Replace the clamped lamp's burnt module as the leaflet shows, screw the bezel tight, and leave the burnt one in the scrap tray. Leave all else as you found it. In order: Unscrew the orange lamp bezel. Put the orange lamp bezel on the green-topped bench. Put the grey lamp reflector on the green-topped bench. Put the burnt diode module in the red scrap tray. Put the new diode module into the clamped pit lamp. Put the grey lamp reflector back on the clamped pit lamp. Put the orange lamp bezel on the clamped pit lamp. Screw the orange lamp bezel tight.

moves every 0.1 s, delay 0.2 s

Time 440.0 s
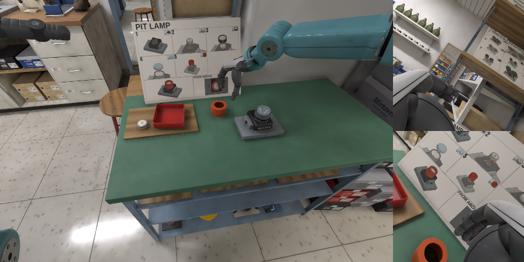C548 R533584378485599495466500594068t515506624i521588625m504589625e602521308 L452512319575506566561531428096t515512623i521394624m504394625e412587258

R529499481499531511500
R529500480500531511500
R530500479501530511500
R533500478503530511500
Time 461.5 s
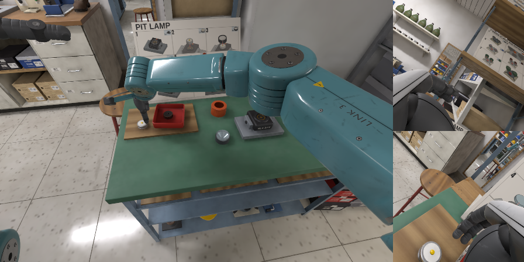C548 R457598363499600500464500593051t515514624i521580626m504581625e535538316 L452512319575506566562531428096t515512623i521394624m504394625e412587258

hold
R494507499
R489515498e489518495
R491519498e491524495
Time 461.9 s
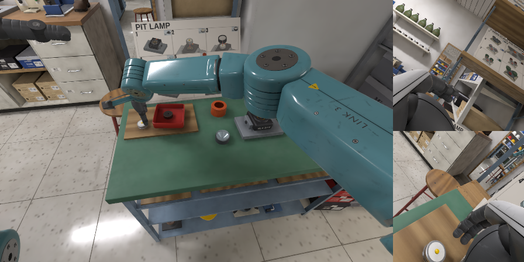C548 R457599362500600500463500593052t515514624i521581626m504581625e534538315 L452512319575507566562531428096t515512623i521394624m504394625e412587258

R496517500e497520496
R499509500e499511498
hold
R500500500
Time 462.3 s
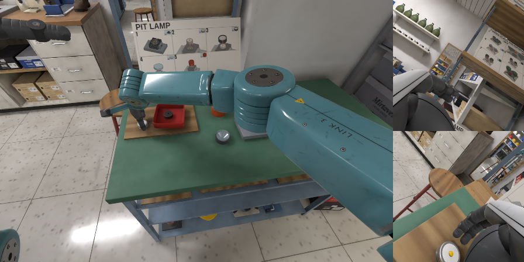C548 R454605362500600500463500593052t515514624i521581626m504580625e531545314 L452512319575507566562531428096t515512623i521394624m504394625e412587258

Rt500503500i500497500m500497500
Rt500508500i500492500m500492500
Rt500512500i500488500m500488500
Rt500511500i500488500m500488500
R500500500t500509500i500494500m500495500
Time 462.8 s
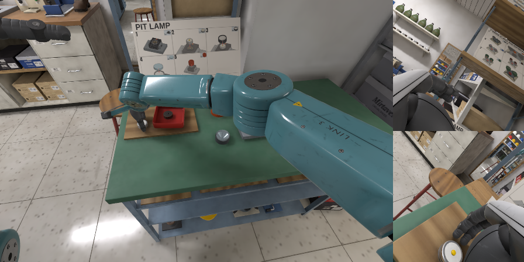C548 R454606362500600500463500593043t515518624i521576626m504576625e531546314 L452512319575507566562531428096t515512623i521394624m504394625e412587258

Rt500497500i500499500m500495500
Rt500502499i500496499m500500499
Rt501506498i500494498m500498499
Rt501510498i500494498
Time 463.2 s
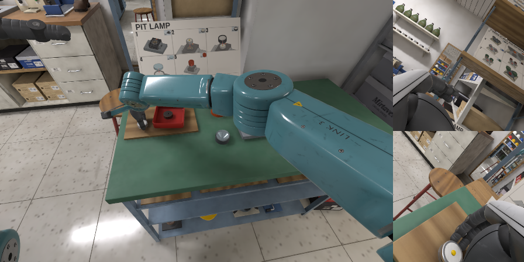C548 R454606362500600500463500593032t515522625i521569626m504567626e531546314 L452512319575507566562531428096t515512623i521394624m504394625e412587258

hold
Rt501509499i499494499m500498500
Ri499493499
Rt501509498m500497499
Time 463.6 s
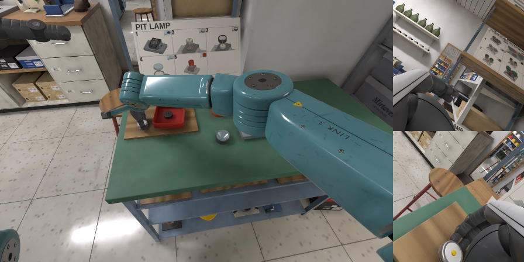C548 R454606362500600500463500593030t515523624i522569625m504568625e531546314 L452512319575507566562531428096t515512623i521394624m504394625e412587258

R500498500
R501488500t501510498e502499502
R505477500500501500500e508495504
R519472500500503500500
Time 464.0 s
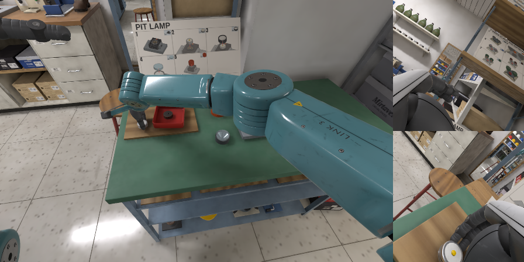C548 R454604362500600500463500593029t515524624i521568626m504567625e532546314 L452512319575507566562531428096t515512623i521394624m504394625e412587258

R533472500500504500500
R545481500500506500500
R551489500500507500500
R554494500499507499500e550494507
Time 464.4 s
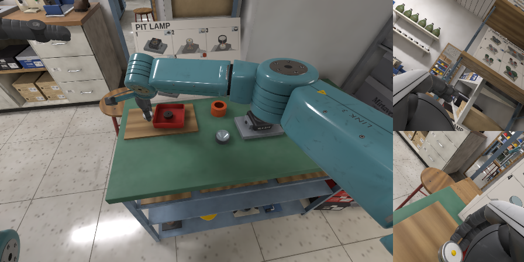C548 R466593362499600501469499595029t515524624i521569626m504567625e545542319 L452512319575507566561531428096t515512623i521394624m504394625e412587258

R555495500499508499500e548493504
R555496500499509500500e548495500
R555496500499509500500e547496497
R555496500499509499500e545496494
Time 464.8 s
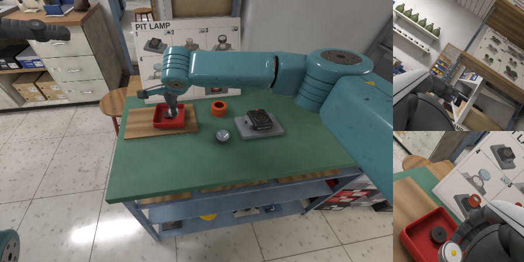C548 R489591362499600501480499598029t515524624i521569626m504567625e566540321 L452512319575507566561531428096t515512623i521394624m504394625e412587258

R555496500499509499500e544497491
R555495500499509499500e544497488
R554495500500509500500e542497486
R554496500500509500500e542497483
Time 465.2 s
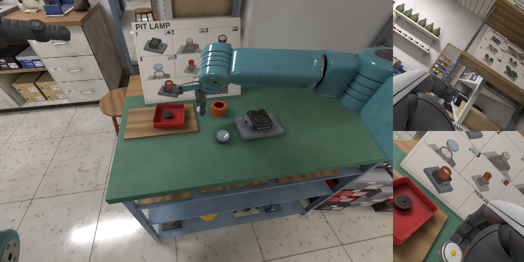C548 R513589362500600500493500600029t515524624i521569626m504567625e586538317 L452512319575506566561531428096t515512623i521394624m504394625e412587258

R554496500499508499500
R554497500499508499500
R553499500500507500500
R551504500500506500500
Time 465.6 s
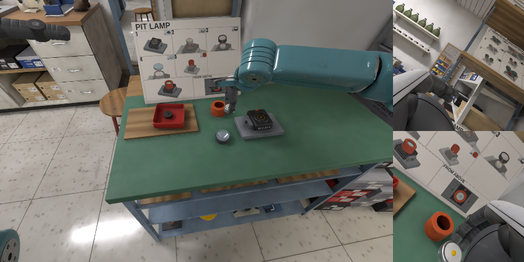C548 R536587362500600500506500600029t515524624i521569626m504567625e603538309 L452512319575507566561531428096t515512623i521394624m504394625e412587258

R546508500500505499500
R537510500499504499500
R526510500499503500500
R514506500
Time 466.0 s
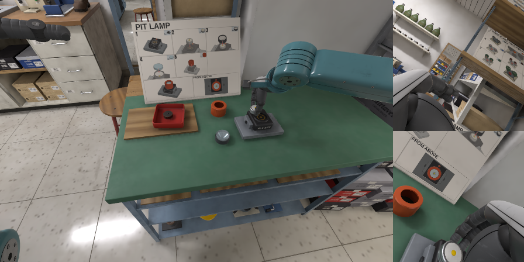C548 R555590362500600500513500599029t515524624i521569626m504567625e615539299 L452512319575507566561531428096t515512623i521394624m504394625e412587258

R505502500
hold
hold
R499502500e499497501
R499504499t500510498i500492498
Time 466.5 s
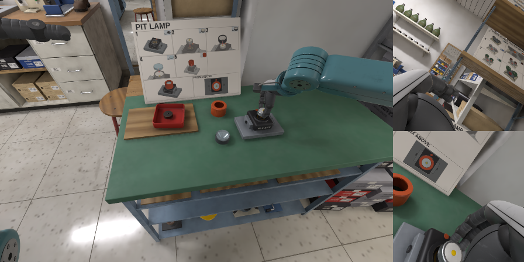C548 R559591362500600500514500599029t515524624i521569626m504567625e617540297 L452512319575507566562531428096t515512623i521394624m504394625e412587258

R500504500
R500505500
R500505500
R500505500
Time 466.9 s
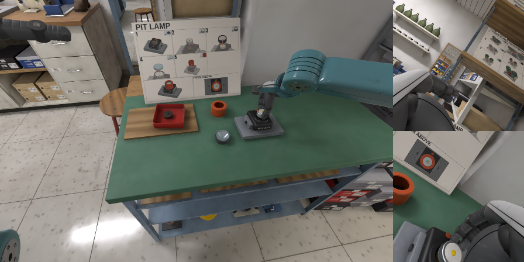C548 R559593362500600500514500599029t515524624i522568626m504568625e617540298 L452512320575507566562531428096t515512623i521394624m504394625e412588258

R500503500
R500502500t501507499i499494499m500498500
Rt500502500i500498500m500499500
Rt500499500i500501500m500501500
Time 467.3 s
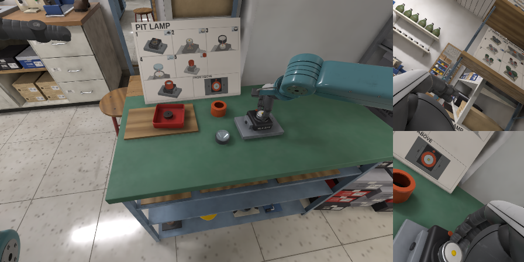C548 R559595362500600500514500599029t515524624i522568625m504568625e617540298 L452512320575507566562531428096t515512623i521394624m504394625e412588258

Rt500499500i500502500m500502500
Rt500499500i500502500m500502500
Rt500498500i500503500m500503500
R500500500t500495500i500508500m500507500
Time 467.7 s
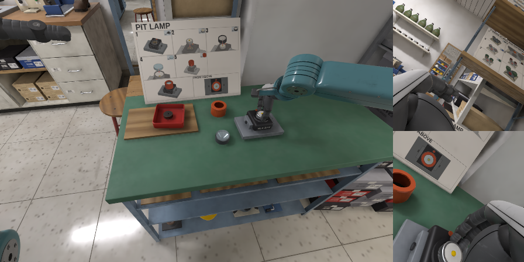C548 R559595362500600500514500599033t514522624i522569626m504569625e617540298 L452512320575507566562531428096t515512623i521394624m504394625e412588258

Rt501494500i500510500m500507500
Rt501496500i500506500m500506500
Ri500501500
hold
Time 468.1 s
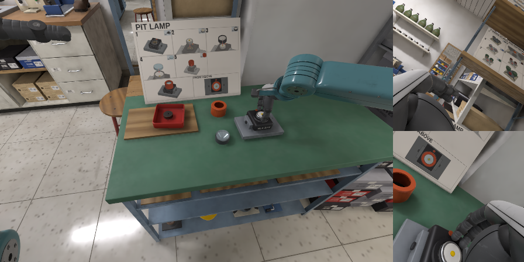C548 R559595362500600500514500599043t514518624i522576626m504575625e617540298 L452512320575507566562531428096t515512623i521394624m504394625e412588258

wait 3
R500499500t500498500i500502500m501502500
R502493499t500492500i500508500m501508500
R504486497t500492500
R508482494m500506500
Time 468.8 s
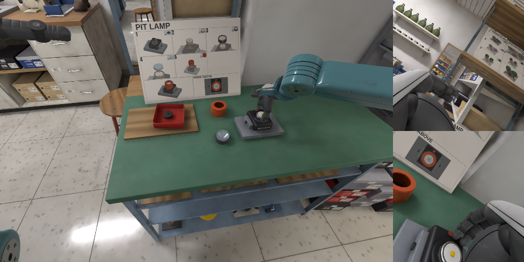C548 R559594362500600500514500599048t515515624i522578626m504578625e617540297 L452512320575507566562531428096t515512623i521394624m504394625e412588258

R510483493t500497500
R507490495
R503497498
hold
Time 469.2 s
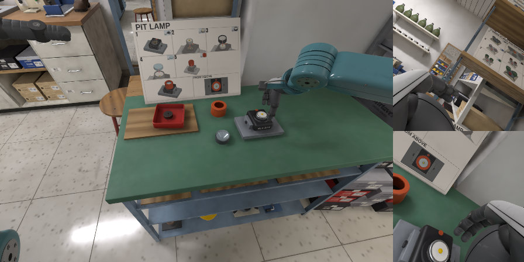C548 R562588360500600500514500599062t515508624i522585626m504586625e620538294 L452512320575506566562531428096t515512623i521394624m504394625e412588258

hold
R485499494501501505500t500497500i500503500m500503500
R470500487502502511500i500504500m500504500
R461503482503504518500
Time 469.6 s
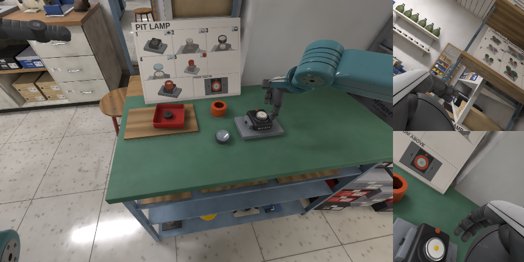C548 R560587359497600500515500599064t515507624i522586626m504586625e620538294 L452512320575507566562531428096t515512623i521394624m504394625e412588258

R459507480504505522500
R460515481505506524500t500499500e501509499
R464522483505505523500
R471524486504504517500
